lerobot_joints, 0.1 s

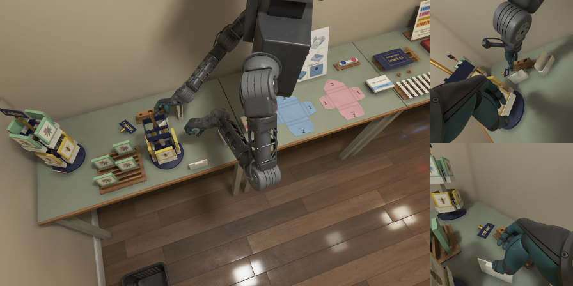R joints 33 9 -78 67 -16 -49 129, 539 72 114, 25 51 -82, 89 -45 0, 33, tips 15 23 125, 24 71 126, 6 71 125, -10 40 66. L joints -21 39 -42 125 -33 -62 57, 314 175 170, 17 18 -97, -98 12 -15, 24, tips 15 -27 124, 24 -66 126, 6 -66 125, -10 -40 66. Torso joints 632. Base. Camera 56 804 1311, 11 -46 -88, -98 -21 -1
{"right_j1.pos": 33.1, "right_j2.pos": 8.7, "right_j3.pos": -78.2, "right_j4.pos": 67.0, "right_j5.pos": -15.5, "right_j6.pos": -48.6, "right_j7.pos": 128.6, "right_grip.pos": 34, "right_thumb_x.pos": 15.1, "right_thumb_y.pos": 22.8, "right_thumb_z.pos": 124.6, "right_index_x.pos": 23.8, "right_index_y.pos": 70.8, "right_index_z.pos": 125.6, "right_middle_x.pos": 6.2, "right_middle_y.pos": 70.6, "right_middle_z.pos": 125.4, "right_ring_x.pos": -9.8, "right_ring_y.pos": 40.4, "right_ring_z.pos": 66.1, "left_j1.pos": -21.5, "left_j2.pos": 38.9, "left_j3.pos": -41.7, "left_j4.pos": 124.9, "left_j5.pos": -33.4, "left_j6.pos": -62.0, "left_j7.pos": 56.9, "left_grip.pos": 25, "left_thumb_x.pos": 14.8, "left_thumb_y.pos": -27.0, "left_thumb_z.pos": 124.1, "left_index_x.pos": 23.9, "left_index_y.pos": -66.4, "left_index_z.pos": 125.6, "left_middle_x.pos": 6.3, "left_middle_y.pos": -66.2, "left_middle_z.pos": 125.1, "left_ring_x.pos": -9.8, "left_ring_y.pos": -39.9, "left_ring_z.pos": 65.5, "t1.pos": 631.5, "forward.pos": 0.0, "left.pos": 0.0, "turn_left.pos": 0.0}

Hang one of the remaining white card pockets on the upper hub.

{"right_j1.pos": 30.2, "right_j2.pos": 8.0, "right_j3.pos": -77.6, "right_j4.pos": 65.2, "right_j5.pos": -21.2, "right_j6.pos": -48.2, "right_j7.pos": 134.1, "right_grip.pos": 34, "right_thumb_x.pos": 15.0, "right_thumb_y.pos": 22.9, "right_thumb_z.pos": 124.6, "right_index_x.pos": 23.7, "right_index_y.pos": 71.0, "right_index_z.pos": 125.7, "right_middle_x.pos": 6.2, "right_middle_y.pos": 71.3, "right_middle_z.pos": 125.5, "right_ring_x.pos": -9.8, "right_ring_y.pos": 40.6, "right_ring_z.pos": 66.0, "left_j1.pos": -21.5, "left_j2.pos": 38.9, "left_j3.pos": -41.6, "left_j4.pos": 124.9, "left_j5.pos": -33.4, "left_j6.pos": -62.0, "left_j7.pos": 56.9, "left_grip.pos": 25, "left_thumb_x.pos": 14.8, "left_thumb_y.pos": -27.1, "left_thumb_z.pos": 124.1, "left_index_x.pos": 23.8, "left_index_y.pos": -67.0, "left_index_z.pos": 125.6, "left_middle_x.pos": 6.3, "left_middle_y.pos": -66.3, "left_middle_z.pos": 125.0, "left_ring_x.pos": -9.8, "left_ring_y.pos": -39.9, "left_ring_z.pos": 65.6, "t1.pos": 631.7, "forward.pos": 0.0, "left.pos": 0.0, "turn_left.pos": 0.0}
